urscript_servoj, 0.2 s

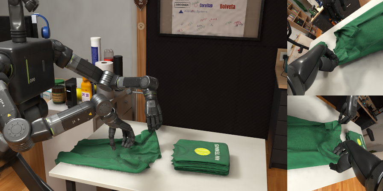R joints 52 28 -50 91 62 -75 -19, 509 -91 907, 1 -11 -99, 46 88 -9, 38, tips 15 20 124, 21 73 125, 4 73 125, -13 74 122, -28 76 109. L joints 51 27 -41 72 70 -71 -46, 572 151 889, 8 3 -100, -37 93 0, 0, tips 16 -45 122, 21 -57 126, 4 -53 124, -13 -48 122, -27 -50 110. Torso joints 336. Base. Camera 982 -1191 1531, -30 90 -32, 95 32 0
servoj([0.9033, 0.4970, -0.8750, 1.5846, 1.0761, -1.3056, -0.3276]) # right
rq_move(154) # right
set_thumb([0.015, 0.020, 0.124]) # right
set_index([0.021, 0.073, 0.125]) # right
set_middle([0.004, 0.073, 0.125]) # right
set_ring([-0.013, 0.074, 0.122]) # right
set_little([-0.028, 0.076, 0.109]) # right
servoj([0.8928, 0.4721, -0.7136, 1.2603, 1.2198, -1.2478, -0.8075]) # left
rq_move(255) # left
set_thumb([0.016, -0.045, 0.122]) # left
set_index([0.021, -0.057, 0.126]) # left
set_middle([0.004, -0.053, 0.124]) # left
set_ring([-0.013, -0.048, 0.122]) # left
set_little([-0.027, -0.050, 0.110]) # left
set_torso([0.336])
set_base([0.000, 0.000, 0.0000])

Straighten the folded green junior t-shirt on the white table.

servoj([0.8705, 0.4755, -0.8715, 1.5670, 1.0464, -1.2415, -0.3135]) # right
rq_move(149) # right
set_index([0.021, 0.074, 0.125]) # right
set_middle([0.004, 0.074, 0.125]) # right
set_ring([-0.012, 0.075, 0.122]) # right
servoj([0.8921, 0.4765, -0.7102, 1.2568, 1.2244, -1.2491, -0.8159]) # left
set_thumb([0.019, -0.068, 0.111]) # left
set_index([0.020, -0.036, 0.117]) # left
set_middle([0.004, -0.047, 0.121]) # left
set_ring([-0.013, -0.049, 0.122]) # left
set_little([-0.028, -0.050, 0.110]) # left
